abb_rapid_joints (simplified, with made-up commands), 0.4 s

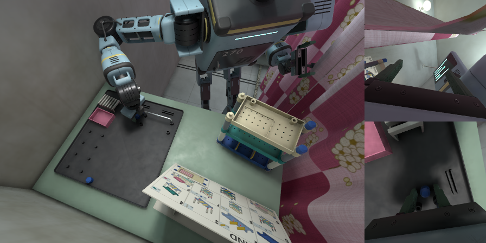R joints 124 114 -111 127 -105 89 -34, 232 -540 20, -10 -10 -99, -76 65 1, 43. L joints -24 4 3 143 -12 51 104, 253 223 224, 55 -24 80, -81 9 58, 110. Torso joints 428. Base. Camera 682 -383 741, -45 6 -89, 20 98 -3
T_ROB_R: MoveAbsJ [123.6,113.8,-111.4,127.0,-104.9,89.1,-34.4], v10, fine, tool0;
T_ROB_R: g_MoveTo 42.5;
T_ROB_L: MoveAbsJ [-23.9,4.1,3.1,143.4,-11.6,51.3,104.5], v10, fine, tool0;
T_ROB_L: g_MoveTo 110.0;
Set_torso [428.2];
Set_base [0.0,0.0,0.0];

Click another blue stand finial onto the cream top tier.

T_ROB_R: MoveAbsJ [123.5,113.8,-111.5,127.0,-105.1,88.8,-34.4], v10, fine, tool0;
T_ROB_R: g_MoveTo 2.5;
